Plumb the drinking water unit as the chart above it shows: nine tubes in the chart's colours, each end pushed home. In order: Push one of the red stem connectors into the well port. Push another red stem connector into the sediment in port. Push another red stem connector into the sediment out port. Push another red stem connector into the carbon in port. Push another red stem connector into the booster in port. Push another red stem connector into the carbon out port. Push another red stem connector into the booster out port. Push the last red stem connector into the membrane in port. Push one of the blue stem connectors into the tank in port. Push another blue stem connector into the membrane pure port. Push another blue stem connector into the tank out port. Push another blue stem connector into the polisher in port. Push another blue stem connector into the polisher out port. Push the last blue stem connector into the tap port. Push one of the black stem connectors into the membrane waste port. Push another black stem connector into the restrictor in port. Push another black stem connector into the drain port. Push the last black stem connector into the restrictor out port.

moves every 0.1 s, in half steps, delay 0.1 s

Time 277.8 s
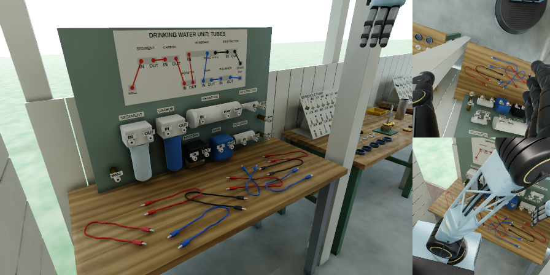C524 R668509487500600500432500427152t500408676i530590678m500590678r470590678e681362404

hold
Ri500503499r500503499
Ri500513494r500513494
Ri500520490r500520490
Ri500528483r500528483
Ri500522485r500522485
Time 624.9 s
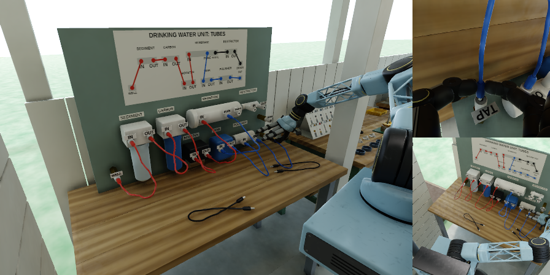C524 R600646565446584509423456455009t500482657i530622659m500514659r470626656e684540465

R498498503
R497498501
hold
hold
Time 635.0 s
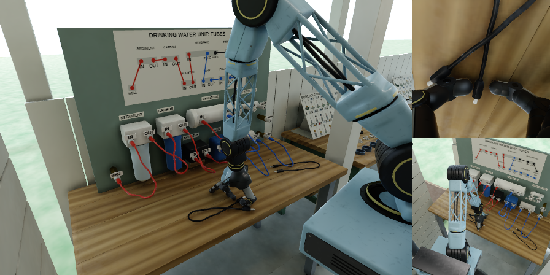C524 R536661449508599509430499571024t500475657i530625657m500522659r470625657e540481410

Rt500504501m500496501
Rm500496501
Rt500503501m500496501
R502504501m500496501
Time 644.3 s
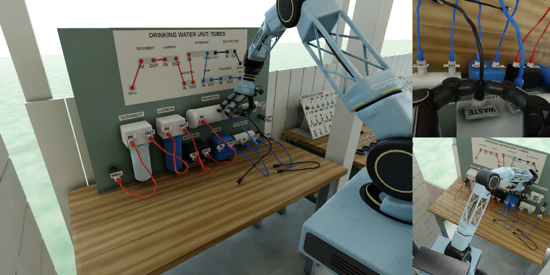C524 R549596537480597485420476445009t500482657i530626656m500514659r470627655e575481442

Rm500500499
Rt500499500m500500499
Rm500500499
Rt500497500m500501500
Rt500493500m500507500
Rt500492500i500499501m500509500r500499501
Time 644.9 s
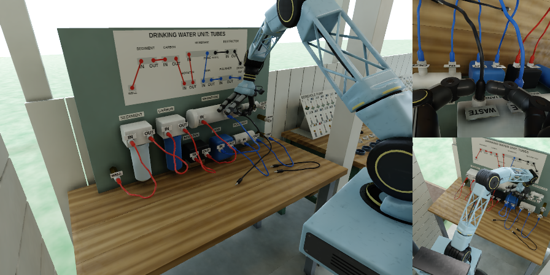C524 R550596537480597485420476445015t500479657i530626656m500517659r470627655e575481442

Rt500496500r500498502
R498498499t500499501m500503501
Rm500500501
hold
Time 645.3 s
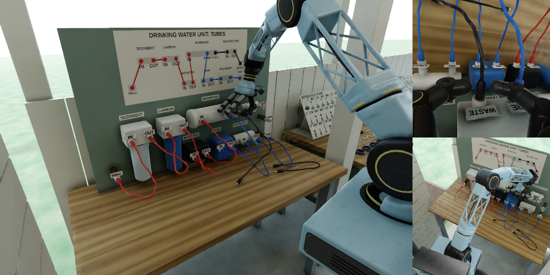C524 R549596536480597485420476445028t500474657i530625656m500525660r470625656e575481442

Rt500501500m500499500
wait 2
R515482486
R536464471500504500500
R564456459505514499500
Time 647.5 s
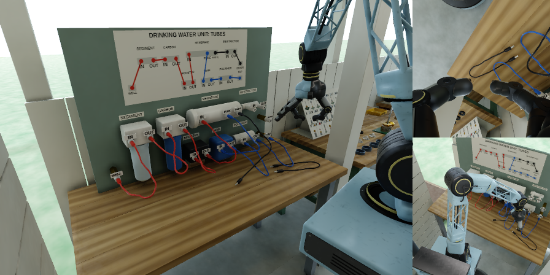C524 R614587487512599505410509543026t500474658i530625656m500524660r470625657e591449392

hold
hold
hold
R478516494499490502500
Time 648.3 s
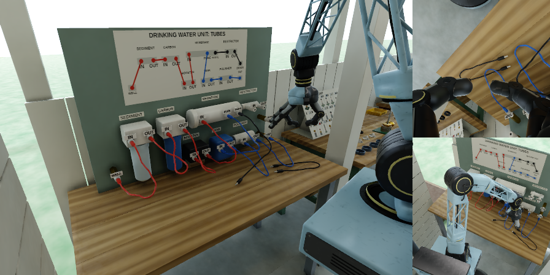C524 R604594484512599506402511517026t500474658i530625656m500524660r470625657e589450393

R439544470495432501500e496502502
R438544467496430500500
R436546463495428497500
R438546463495430497500
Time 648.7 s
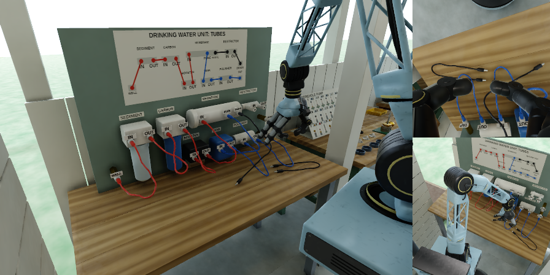C524 R593602478510599507404512474026t500474658i530625656m500524660r470625657e588450393

R438546460497430498500
R437548457499430497500
R437548457499430497500
R436550463498430496500
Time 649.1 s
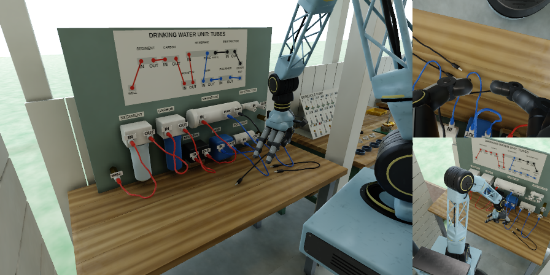C524 R578613469509599510434513426026t500474658i530625656m500524660r470625657e585451395

R435550472498430496500
R432550485496430495500e464522532
R429550497493432496500e462528543
R426550514491432495500e461534556
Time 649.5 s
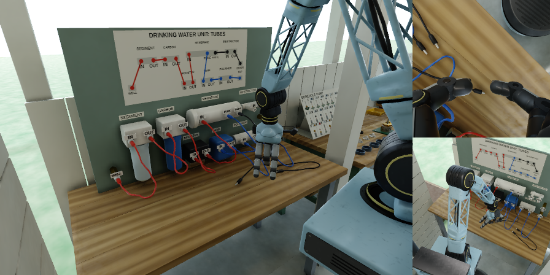C524 R566622465508599511472513405026t500474658i530625656m500524660r470625657e580454399

R425550527491432495500e462540563
R425548539491432492500e460546569
R425550546492434490500e470550577
R431552549493438489500e482554585
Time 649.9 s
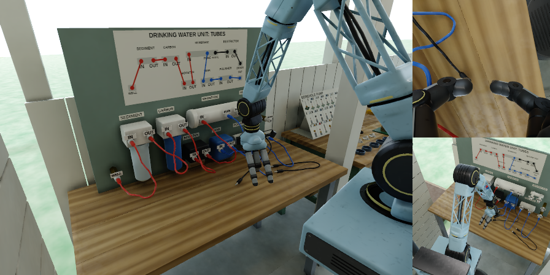C524 R551632471509599508520506402026t500475658i530625656m500524660r470625657e571462411

R438556544495444490500e489556584
R456556534498460492500e485552568
R475550522499476497500e484542549
R494532510500490500500e491524527
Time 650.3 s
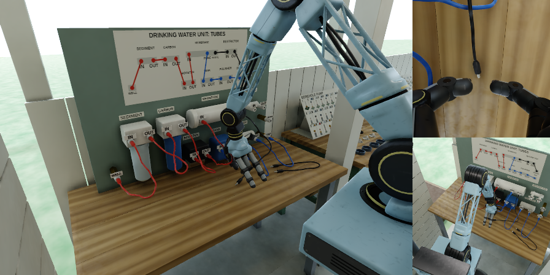C524 R540644479513599509553500415026t500475658i530625656m500524660r470625657e567473427

Rt500499501e498508511
hold
hold
R500500500
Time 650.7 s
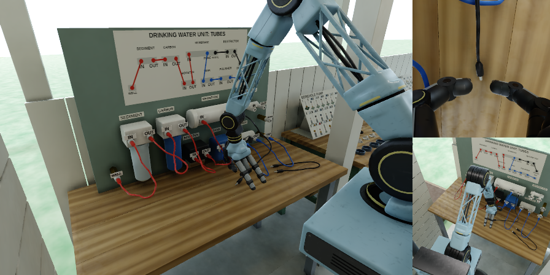C524 R540646480513599509555500417026t500474658i530625656m500524660r470625657e566476431

R503512502500494500500
R513532510499482502500e521520539
R518548513496476502500e531530556
R519550514496480502500e529532557
R509544508498488503500t500500499e512530542
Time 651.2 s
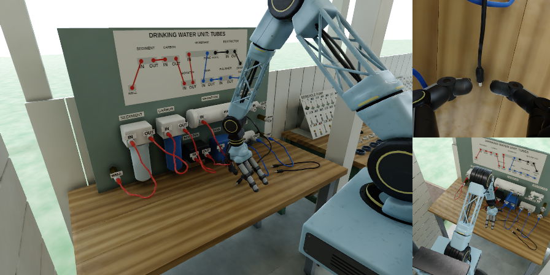C524 R542652482511599509563500422026t500474658i530625656m500524660r470625657e569480437

R504538505e498526527
R503528502e489520514
R502514501e492510505
Re497504501
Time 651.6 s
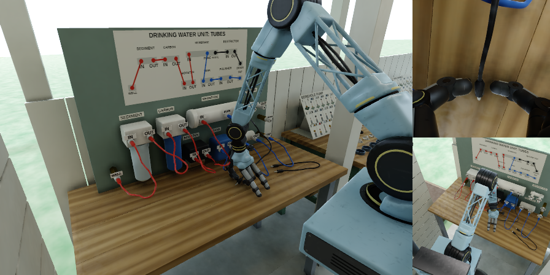C524 R543660483509599508567500426026t500474658i530625656m500524660r470625657e569485443

R502500501
Rt500501500
Rt500502500m500498500
R498500499t500505500m500495500
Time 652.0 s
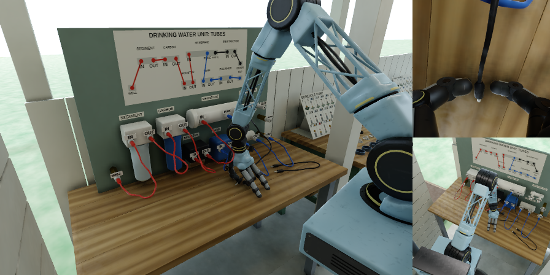C524 R544660483509599509567500426026t500474658i530625656m500524660r470625657e569485443

Rm500495500
Rt500504500m500495500
Rt500503500m500495500
Rt500503500m500495500
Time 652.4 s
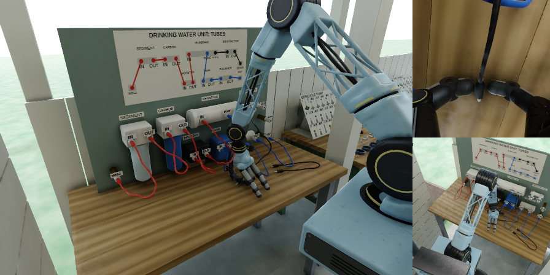C524 R543660483509599509567500426017t500478658i530625656m500519660r470625657e569485443

Rt500503500m500495500
Rt500502499i500499501m500495498r500499501
Rt500509495i500494505m500485491r500494505
Rt500515491i500493506m500476484r500493506
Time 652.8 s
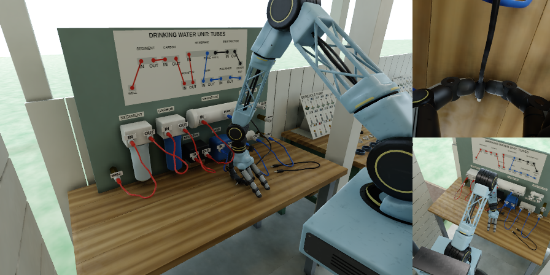C524 R543660483509599509567500426012t500480658i530624657m500515660r470624657e569485443

Rt500517490i500492506m500474483r500492506
Ri500492506r500492506
Ri500492506r500492506
Ri500492505r500492506
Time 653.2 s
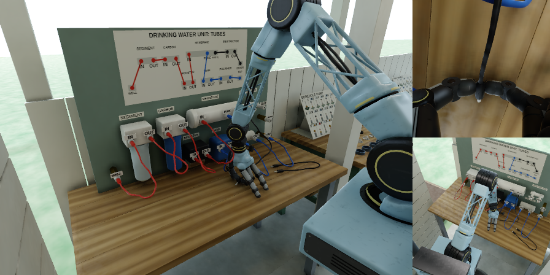C524 R543659483509599508567500426009t500481657i530615665m500513659r470618662e570485443

Ri500492505
Ri500492505r500492506
Ri500513491r500512489
Rr500514488
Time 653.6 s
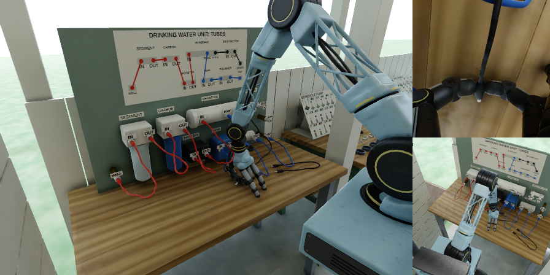C524 R543659483509599508567499426009t500481657i530607670m500513659r470617664e570485444

Ri500515489r500513488
Ri500513489
Ri500507494r500499501
Ri500503497r500497503
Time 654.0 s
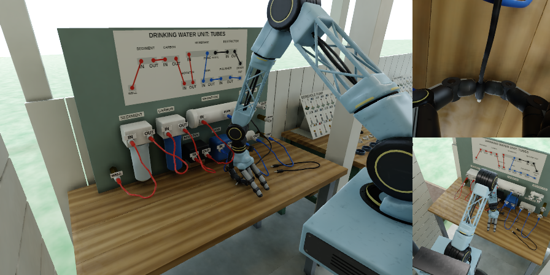C524 R543660483509599508567500426009t500481657i530626656m500513659r470630651e569485443

Rr500496504
hold
hold
hold
R502474497
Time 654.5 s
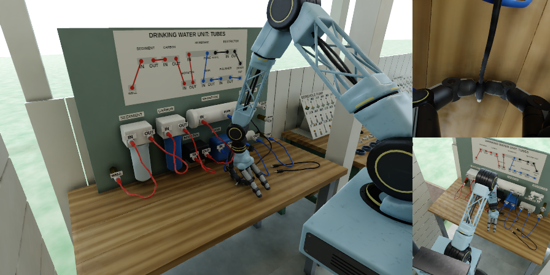C524 R543660483509599509567500426009t500481657i530626655m500513659r470626655e569485443

R506448490500504500500
R521434469499512502500
R541444443498522503500
R556460424497528505500
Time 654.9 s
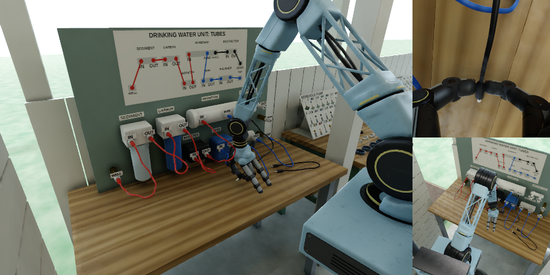C524 R546650479508599508563501422009t500481657i530627655m500513659r470626655e576475436

R566472418496534507500
R575470433493542508500
R582460456489548507500
R578452487489548507500e589462484
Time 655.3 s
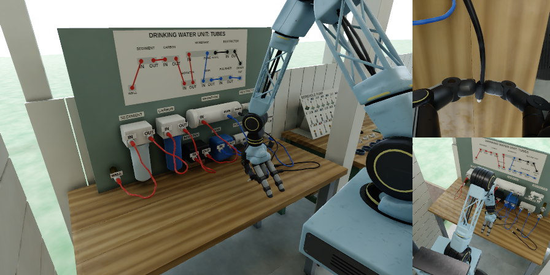C524 R558644465505600505544502410009t500481657i530627655m500513659r470626655e583468430

R567450513487542506500e585470486
R556448527487538506500
R555444540486538508500
R556440550488538509500
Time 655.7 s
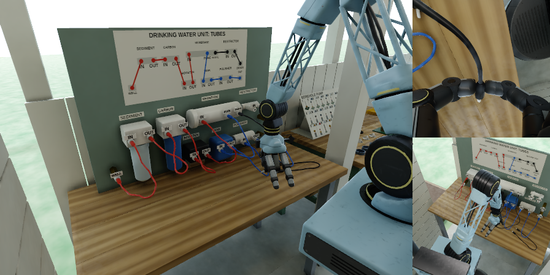C524 R571634465501600496515496401009t500481657i530627655m500513659r470626655e600461426

R556438562488540509500
R556434569488540509500
R555430575488542512500
R550430579488544512500
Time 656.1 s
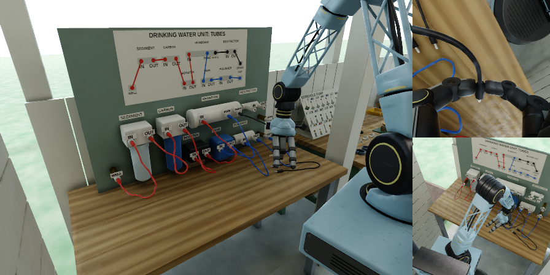C524 R584620478492599488484487402009t500481657i530627655m500513659r470626655e617458423

R543434587489546514500
R535438593491548515500
R523446601493548515500
R509452604494546513500
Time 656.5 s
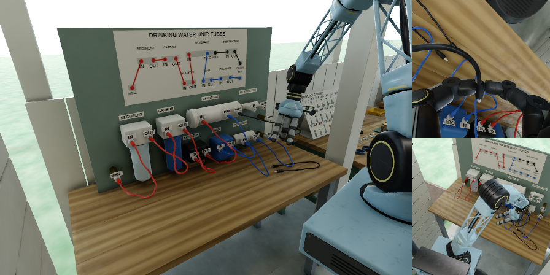C524 R591606496478597486455477414009t500481657i530627655m500513659r470626655e625459425

R491464607494544513500e505524538
R478474606497542512500
R466482603500538512500
R460486600501534510500
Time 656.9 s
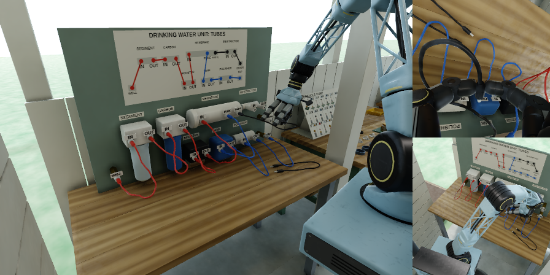C524 R590599515468594490435471430009t500481657i530627655m500513659r470626655e625463431

R459490595502530508500
R459494587503526507500
R460496574503520507500
R465498561502512504500
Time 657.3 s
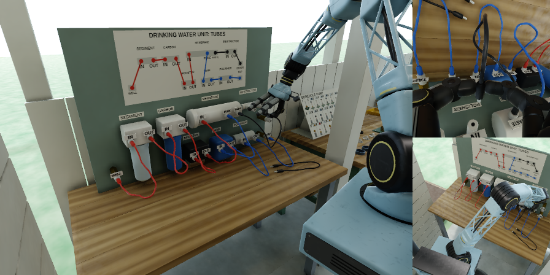C524 R581597536461592499423466446009t500481657i530627655m500513659r470626655e623471441

R477500542
R488500521
hold
hold
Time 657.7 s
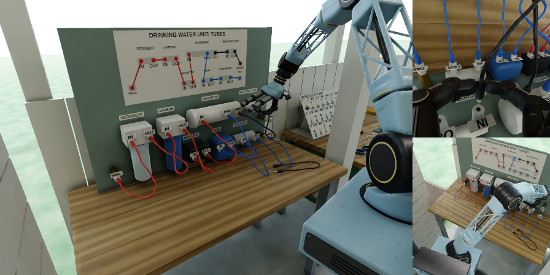C524 R577596543460591500421465449009t500481657i530627655m500513659r470626655e622474445

hold
hold
hold
R494500510502502501500
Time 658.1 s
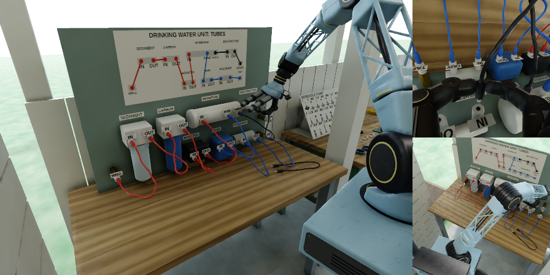C524 R577596543459591501421466449009t500481657i530627655m500513659r470626655e622474445

R488500521
R485500524502500501500
R489500519
R493498515
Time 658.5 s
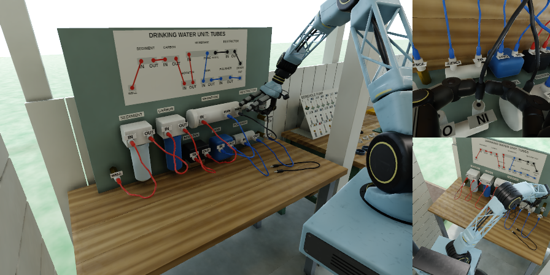C524 R575597546459591502421466449009t500481657i530627655m500513659r470626655e621475446

R493498512
R495500509
R496500502
hold
